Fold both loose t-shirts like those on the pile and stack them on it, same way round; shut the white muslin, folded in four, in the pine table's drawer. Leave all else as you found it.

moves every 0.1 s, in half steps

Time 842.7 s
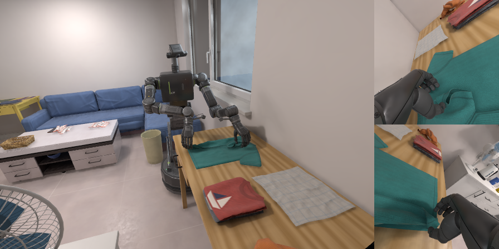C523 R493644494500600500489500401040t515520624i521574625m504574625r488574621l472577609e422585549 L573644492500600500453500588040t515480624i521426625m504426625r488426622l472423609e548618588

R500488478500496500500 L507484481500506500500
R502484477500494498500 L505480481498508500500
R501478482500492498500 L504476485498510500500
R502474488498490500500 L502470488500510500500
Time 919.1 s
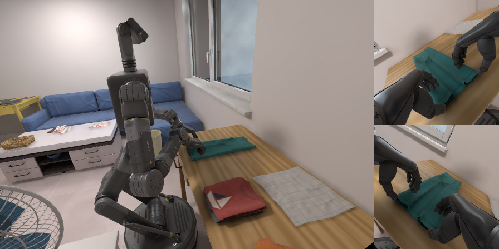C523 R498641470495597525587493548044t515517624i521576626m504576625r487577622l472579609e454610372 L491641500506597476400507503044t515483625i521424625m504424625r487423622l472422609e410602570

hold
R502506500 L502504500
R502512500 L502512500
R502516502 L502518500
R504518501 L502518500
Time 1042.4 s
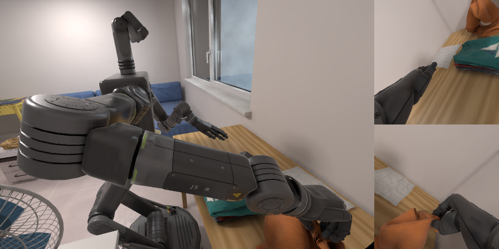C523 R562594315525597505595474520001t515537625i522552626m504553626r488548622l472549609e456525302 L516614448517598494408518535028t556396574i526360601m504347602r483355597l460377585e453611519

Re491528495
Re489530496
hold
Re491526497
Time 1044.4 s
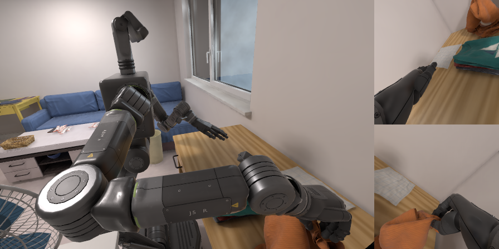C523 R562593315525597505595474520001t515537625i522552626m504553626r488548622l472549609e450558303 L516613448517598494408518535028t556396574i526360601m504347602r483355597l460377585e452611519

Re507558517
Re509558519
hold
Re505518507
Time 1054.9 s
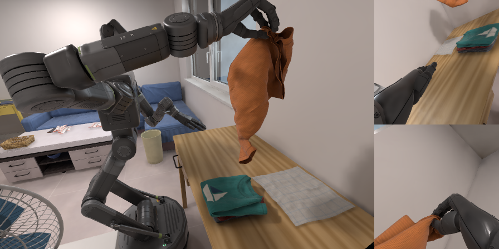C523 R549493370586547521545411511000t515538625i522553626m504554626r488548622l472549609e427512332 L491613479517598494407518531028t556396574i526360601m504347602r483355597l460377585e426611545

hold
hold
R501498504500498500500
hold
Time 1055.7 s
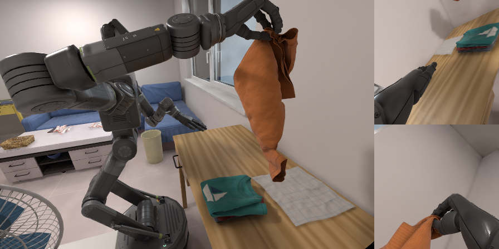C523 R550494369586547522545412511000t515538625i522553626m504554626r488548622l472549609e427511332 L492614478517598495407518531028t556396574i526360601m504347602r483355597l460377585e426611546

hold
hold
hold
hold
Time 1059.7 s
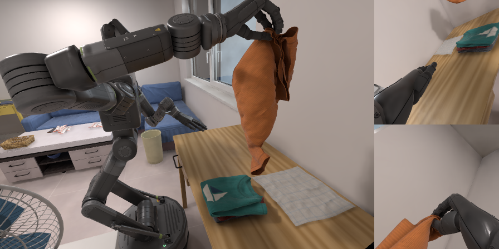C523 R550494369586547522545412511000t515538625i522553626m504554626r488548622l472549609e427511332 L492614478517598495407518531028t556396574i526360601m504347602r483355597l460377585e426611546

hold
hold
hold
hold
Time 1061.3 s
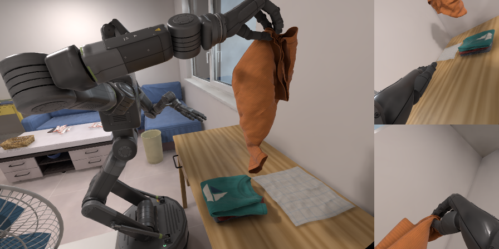C523 R550494369586547522545412511000t515538625i522553626m504554626r488548622l472549609e427511332 L495605495524596487415528546028t556396574i526360601m504347602r483355597l460377585e420602566

L508480549494514491500
L508480549494514491500
L506482550494514491500
L508482549492514489500
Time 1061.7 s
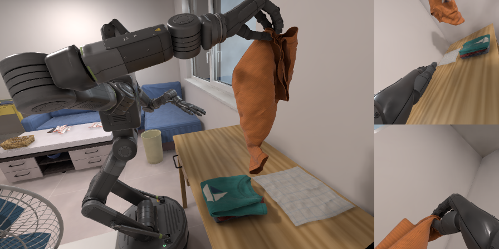C523 R550494369586547522545412511000t515538625i522553626m504554626r488548622l472549609e427511332 L497601504529594480423535553028t556396574i526360601m504347602r483355597l460377585e413593577

L508482547490514489500
L508482547490514489500
L507482545490512489500
L507484545490512489500
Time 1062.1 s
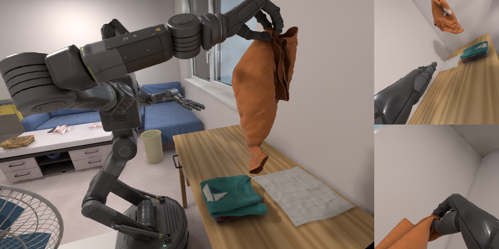C523 R550494369586547522545412511000t515538625i522553626m504554626r488548622l472549609e427511332 L498598513534590471431545557028t556396574i526360601m504347602r483355597l460377585e406583586

L507486541490512489500
L506488538490510489500
L505490534491510491500
L505490534492508491500
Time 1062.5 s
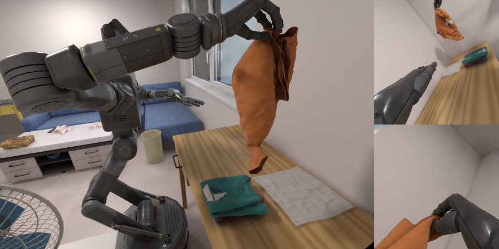C523 R550494369586547522545412511000t515538625i522553626m504554626r488548622l472549609e427511332 L499595520538585463439553559028t556396574i526360601m504347602r483355597l460377585e401575591

L506492527493508493500
L506492523493506493500e490496502
hold
L501498506
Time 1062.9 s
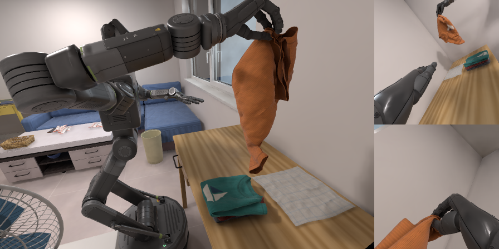C523 R550494369586547522545412511000t515538625i522553626m504554626r488548622l472549609e427511332 L500594524540582459443558559028t556396574i526360601m504347602r483355597l460377585e399574592

L500500502
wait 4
L502500502
L504500501
hold
L502500502
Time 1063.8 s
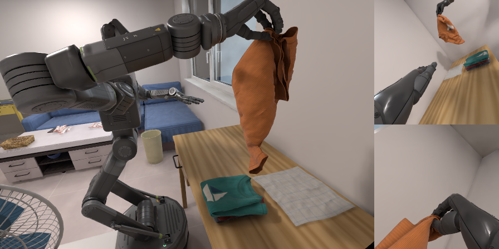C523 R550494369586547522545412511000t515538625i522553626m504554626r488548622l472549609e427511332 L500594524540582459443557559028t556396574i526360601m504347602r483355597l460377585e399574592

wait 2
Lt503502501i500499498
Lt519519511i499506506m500506506r500502502l500499499
Lt521548530i497520516m500521516r502511511l502502502
Lt501576544i496529520m500531520r503522518l506509510
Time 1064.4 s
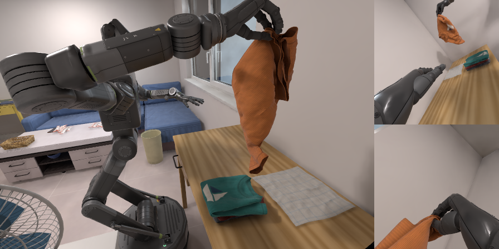C523 R550494369586547522545412511000t515538625i522553626m504554626r488548622l472549609e427511332 L500594524540582459443557559042t576424593i524374614m504360613r483361604l461378586e399574592

Lt457591540i497522513m500536516r504526518l509512512
Lt445573523i498514507m500527509r503521512l509513512
Lt456540506r502516507
Lt481520497m500507501r501511504
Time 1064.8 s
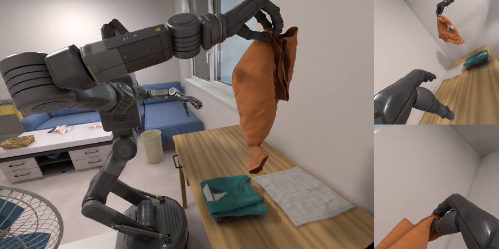C523 R550494369586547522545412511000t515538625i522553626m504554626r488548622l472549609e427511332 L500594524540582459443557559096t523506625i521394624m504392625r487388620l470391599e399574592

Lt491509497l502505503
R502500502 Lt493505498
R505510507 Ll502503502
R511526516498498502500 Ll500501501
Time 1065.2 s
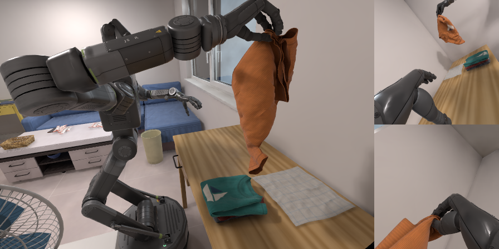C523 R551495370585547522546412512000t515538625i522553626m504554626r488548622l472549609e428512332 L500594524540582459443557559096t516512623i521394624m504394625r487393622l472396602e399574592

R519542529499494506500
R525556541497492509500e535536490
R526568561497488509500e549556488
R525572579497484509500e561570490
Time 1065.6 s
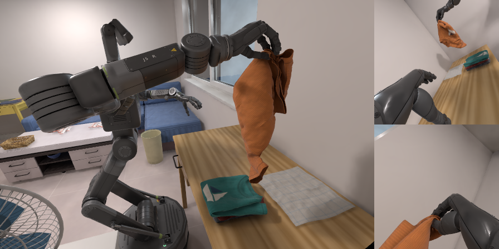C523 R555508379581552527549415516000t515538625i522553626m504554626r488548622l472549609e435520330 L500594524540582459443557559096t515512623i521394624m504394625r487393622l471396602e399574592

R522570596498482511500e570572497
R516566615496478511500e580574503
R508564636494474511500
R495558655494470511500e597564525
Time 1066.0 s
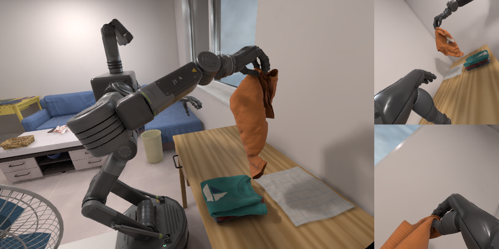C523 R557522404572559538552419527000t515538625i522553626m504554626r488548622l472549609e451535331 L500594524540582459443557559096t515512623i521394624m504394625r487393622l471396602e399574592

R481552669494468511500e601554538
R467540673494464511500e598542545
R454532665491464509500e593532552
R445522649491464508500e584522555
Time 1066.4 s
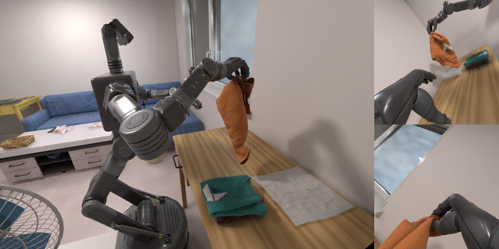C523 R549530439556566550549425544000t515538625i522552626m504553626r488548622l472549609e471545340 L501594524540582459443557559096t515512623i521394624m504394625r487393622l471396602e399574592

R440516631493468507500e571518549
R443512609495472507500e561512549
R451508583495478505500e545504537
R463506557496484503500e531504529
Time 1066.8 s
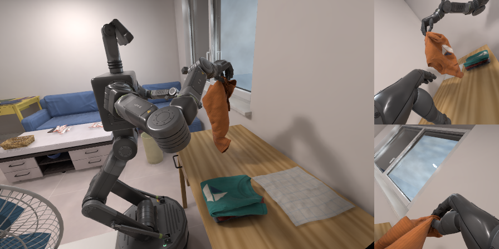C523 R538533460544570556543429556000t515538625i522552626m504553626r488548622l472549609e484547349 L501594524540582459443557559096t515512623i521394624m504394625r487393622l471396602e399574592

R477502532498490502500e516502514
hold
hold
R500498498
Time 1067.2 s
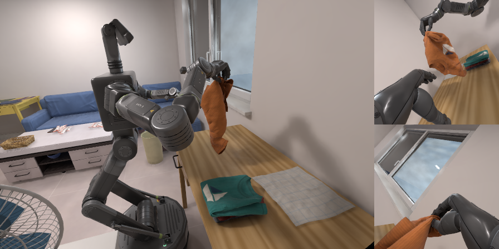C523 R536534462542571557542430557000t515538625i522552626m504553626r488548622l472549609e486547351 L501594524540582459443557559096t515512623i521394624m504394625r487393622l471396602e399574592

hold
hold
hold
hold
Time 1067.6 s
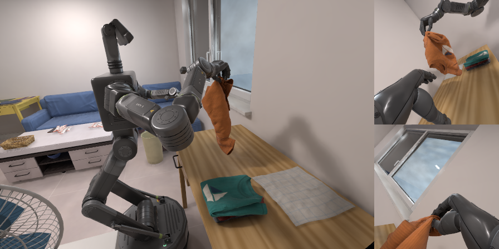C523 R536534462542571557542430557000t515538625i522552626m504553626r488548622l472549609e486547352 L501594524540582459443557559096t515512623i521394624m504394625r487393622l471396602e399574592

hold
hold
hold
hold
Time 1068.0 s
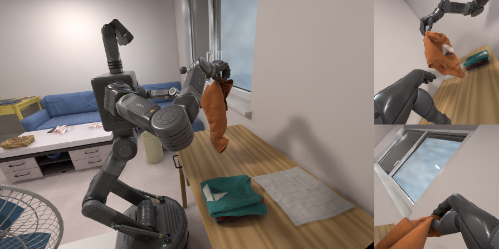C523 R536534462542571557542430557000t515538625i522552626m504553626r488548622l472549609e486547352 L501594524540582459443557559096t515512623i521394624m504394625r487393622l471396602e399574592

hold
hold
hold
hold
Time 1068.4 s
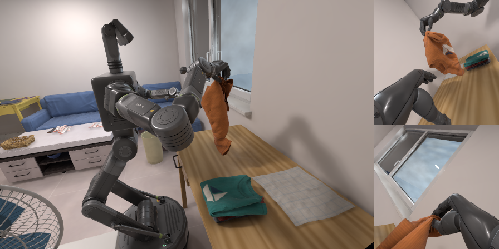C523 R536534462542571557542430557000t515538625i522552626m504553626r488548622l472549609e486547352 L501594524540582459443557559096t515512623i521394624m504394625r487393622l471396602e399574592

hold
hold
hold
hold
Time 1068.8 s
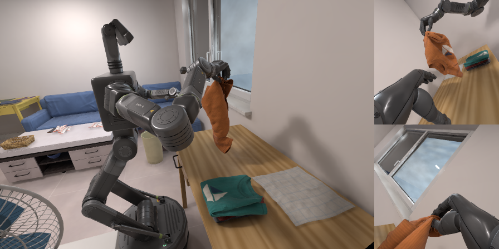C523 R536534462542571557542430557000t515538625i522552626m504553626r488548622l472549609e486547351 L501594524540582459443557559096t515512623i521394624m504394625r487393622l471396602e399574592

hold
hold
hold
hold
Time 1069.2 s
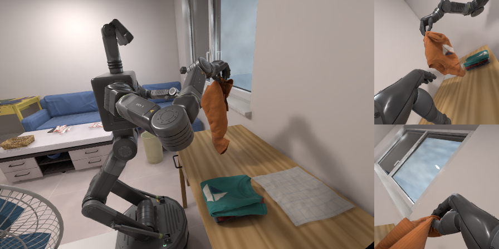C523 R536534462542571557542430557000t515538625i522552626m504553626r488548622l472549609e486547351 L501594524540582459443557559096t515512623i521394624m504394625r487393622l471396602e399574592

hold
hold
hold
hold
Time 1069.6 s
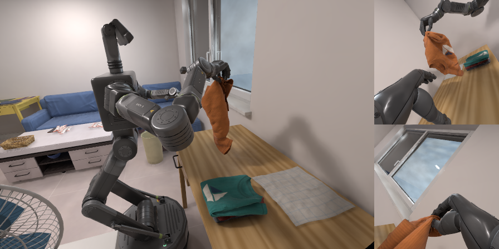C523 R536534462542571557542430557000t515538625i522552626m504553626r488548622l472549609e486547351 L501594524540582459443557559096t515512623i521394624m504394625r487393622l471396602e399574592

hold
hold
hold
hold
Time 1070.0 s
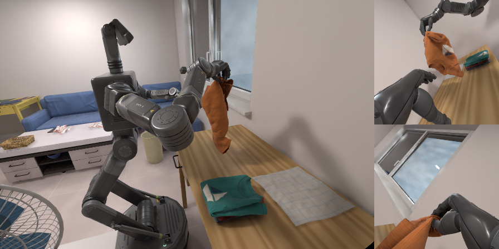C523 R536534462542571557542430557000t515538625i522552626m504553626r488548622l472549609e486547352 L501594524540582459443557559096t515512623i521394624m504394625r487393622l471396602e399574592

hold
hold
hold
hold
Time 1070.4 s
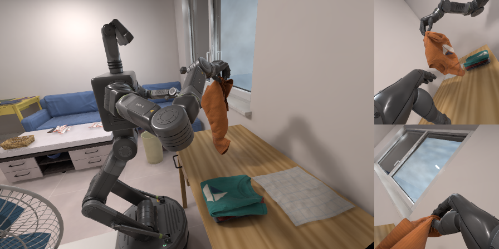C523 R536534462542571557542430557000t515538625i522552626m504553626r488548622l472549609e486547352 L501594524540582459443557559096t515512623i521394624m504394625r487393622l471396602e399574592

hold
hold
hold
hold
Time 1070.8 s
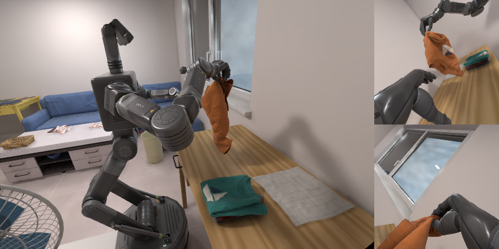C523 R536534462542571557542430557000t515538625i522552626m504553626r488548622l472549609e486547352 L501594524540582459443557559096t515512623i521394624m504394625r487393622l471396602e399574592

hold
hold
hold
hold
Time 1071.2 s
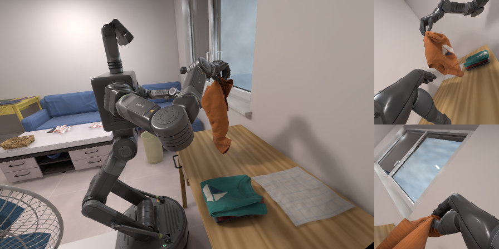C523 R536534462542571557542430557000t515538625i522552626m504553626r488548622l472549609e486547352 L501594524540582459443557559096t515512623i521394624m504394625r487393622l471396602e399574592

hold
hold
hold
hold
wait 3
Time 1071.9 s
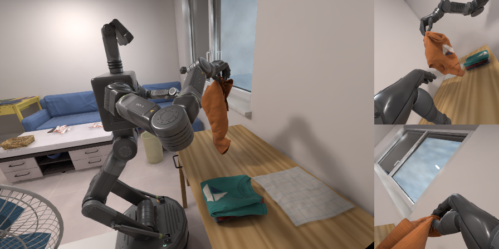C523 R536534462542571557542430557000t515538625i522552626m504553626r488548622l472549609e486547352 L501594524540582459443557559096t515512623i521394624m504394625r487393622l471396602e399574592

hold
hold
hold
hold
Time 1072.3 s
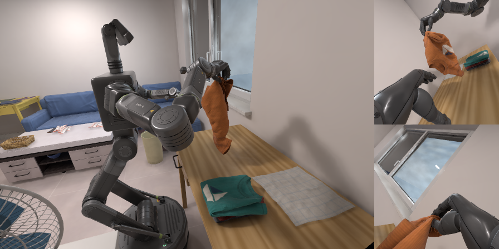C523 R536534462542571557542430557000t515538625i522552626m504553626r488548622l472549609e486547352 L501594524540582459443557559096t515512623i521394624m504394625r487393622l471396602e399574592

hold
hold
hold
hold
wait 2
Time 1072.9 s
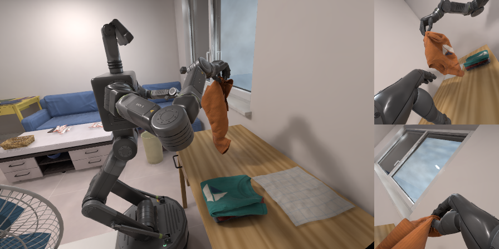C523 R536534462542571557542430557000t515538625i522552626m504553626r488548622l472549609e486547352 L501594524540582459443557559096t515512623i521394624m504394625r487393622l471396602e399574592

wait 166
R498500512 L498496511500498500500
R498502525 L498494523500494500500
R498504535 L497494533500492500500
R498504539498502500500 L496494535500492500500
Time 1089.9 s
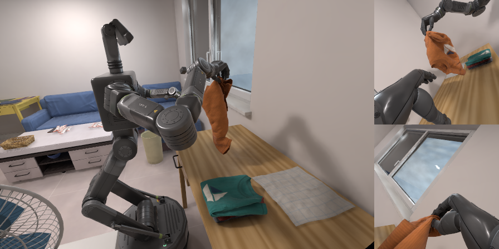C523 R536534466541571557542430557000t515538625i522552626m504553626r488548622l472549609e489549355 L500593528541582460441557557096t515512623i521394624m504394625r487393622l471396602e397572593

R499504543 L496492539500490500500
R497504543 L494492539500490502500
R497508545500502500500 L495492541500490502500
R496510549498502502500 L496490541500488500500
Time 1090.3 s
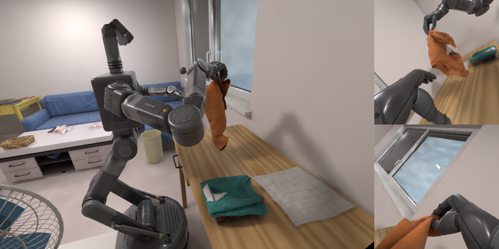C523 R536536476542572556543430557000t515538625i522552626m504553626r488548622l472549609e495551363 L499592536543582463437557553096t515512623i521394624m504394625r487393622l471396602e392566594

R496512553498504502500 L497490543502488500500
R496510553 L496490541502488500500
R494512554498502500500 L496490541500488502500
R494514554496502503500 L496490539500488502500e483462507
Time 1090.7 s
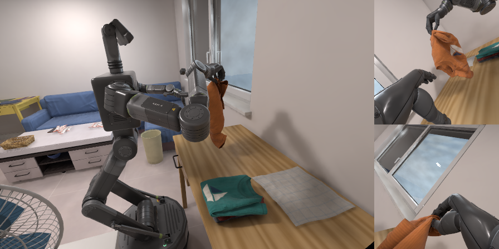C523 R535538487542573554545431557000t515538625i522552626m504553626r488548622l472549609e501554375 L499590545546582467432557547096t515512623i521394624m504394625r487393622l471396602e388560596

R494514554496504503500 L498492535502488500500e487464506
R492516554 L499492533502490500500e489466506
R490516554498504500500 L499492529500490502500e490472504
R492518552498504502500 L499490529500490502500e490476502
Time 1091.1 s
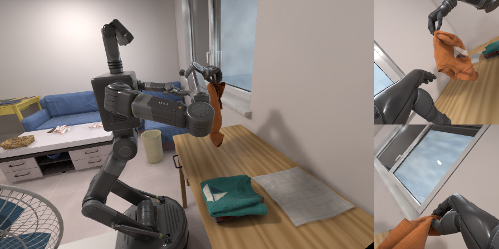C523 R533542499542575551547433558000t515538625i522552626m504553626r488548622l472549609e506556387 L499589553548583471429556542096t515512623i521394624m504394625r487393622l471396602e385553597

R492518550496504503500 L498494525500490500500e490478502
R492522550496504503500 L500494524502490500500e492482501
R490520550498504502500 L501494520502490500500e494484501
R492522548498504502500 L501492520500492500500e494484501
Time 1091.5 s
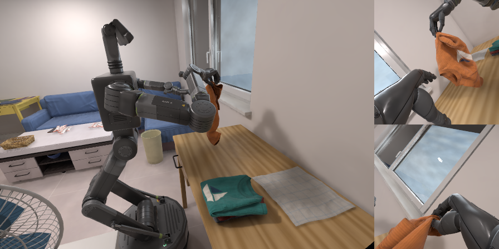C523 R532547509542576549550436558000t515538625i522552626m504553626r488548622l472549609e508558399 L499588558550583475426556537096t515512623i521394624m504394625r487393622l471396602e383549597

R491522546496504503500 L501492518500492502500e494488501
R493522542496502503500 L501494516500492502500e494496499
R492522540496502503500 L500494512500494500500e496498499
R492520536498504502500 L500494512502494500500e496498499
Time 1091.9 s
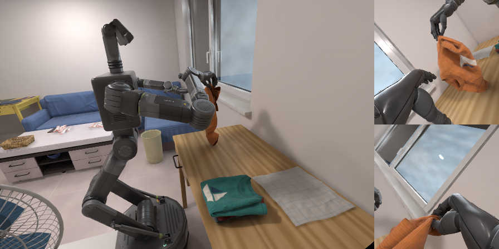C523 R531552519542578546552438558000t515538625i522552626m504553626r488548622l472549609e508559409 L499587562550583477423555533096t515512623i521394624m504394625r487393622l471396602e382547597

R491520534499504504500 L500496510502494500500
R493516532496504503500 L501496506500494500500
R492514528 L501496504500496500500
R493512521498502502500e498498525 L500496502
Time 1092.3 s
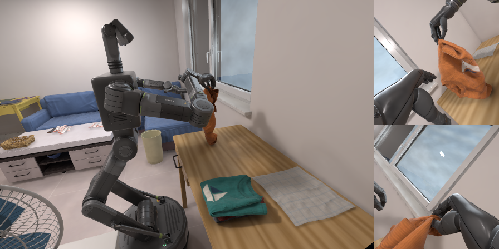C523 R529556526542580543555440558000t515538625i522552626m504553626r488548622l472549609e507561417 L499587564551584479422555530096t515512623i521394624m504394625r487393622l471396602e382547597

R496508511 L500496500500498500500
hold
hold
hold
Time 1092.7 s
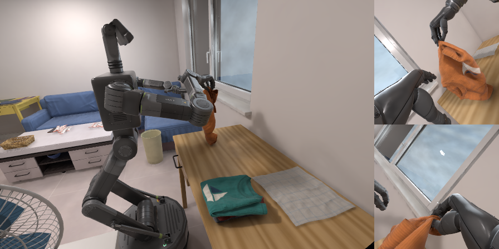C523 R529557528541581542556441558000t515538625i522552626m504553626r488548622l472549609e507560419 L499587565551584480422555530096t515512623i521394624m504394625r487393622l471396602e382547597

hold
hold
R497498494 L497496496
R497498492 L497496494
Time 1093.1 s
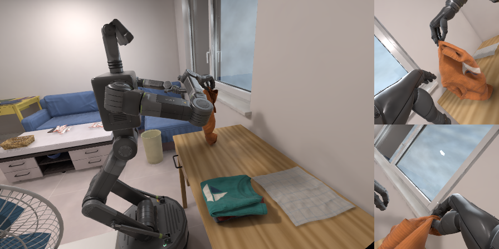C523 R528557527541581542556441558000t515538625i522552626m504553626r488548622l472549609e507560418 L499586565551584480422555530096t515512623i521394624m504394625r487393622l471396602e382547597

hold
hold
hold
hold
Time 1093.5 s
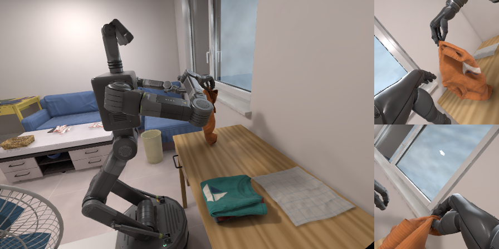C523 R528557527541581542556441558000t515538625i522552626m504553626r488548622l472549609e507561418 L499586564551584480422555530096t515512623i521394624m504394625r487393622l471396602e382547597

hold
hold
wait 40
R503502483 L499498494502500502500
R507508468498500502500
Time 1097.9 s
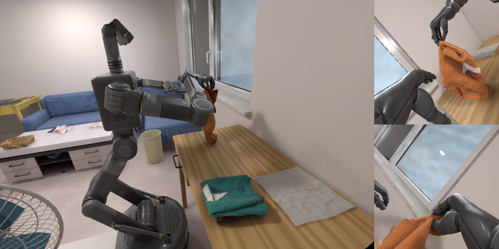C523 R528557526541581542556441558000t515538625i522552626m504553626r488548622l472549609e507561417 L499587564551584480422555530096t515512623i521394624m504394625r487393622l471396602e382546597

R511514456496500503500 L501498492
R511516454496500503500 L502500489500498502500
R512520451496500503500 L502502489
R512522451497500505500 L503502491
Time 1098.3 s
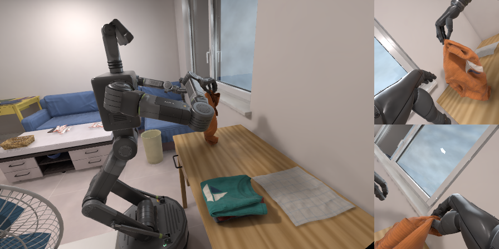C523 R531561517539582540557443560000t515538625i522552626m504553626r488548622l472549609e507563409 L500587563550585481421553530096t515512623i521394624m504394625r487393622l471396602e383544598

R514524447497500505500e496502448 L503500491
R515526445497500505500 L503500491500498502500
R515530443495500505500 L502502489503498504500
R515534443495500505500 L504502489
